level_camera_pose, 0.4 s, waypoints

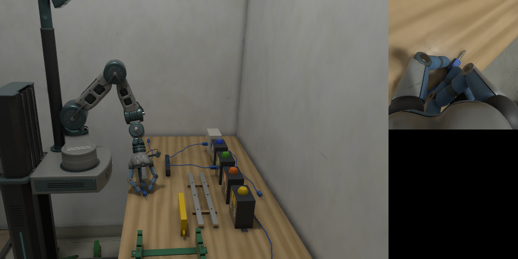R -195 743 1257, 19 84 -51, -94 0 -34, 29, tips 0 -24 158, -23 0 99, 0 24 158, 10 0 138. Base. Camera 770, 1 34 94, 100 -4 0
R451686564519584449406500466029t500500500i500500500m500500500r500500500 B500500500

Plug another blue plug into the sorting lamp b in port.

R451688564519584449406500465029r502500499
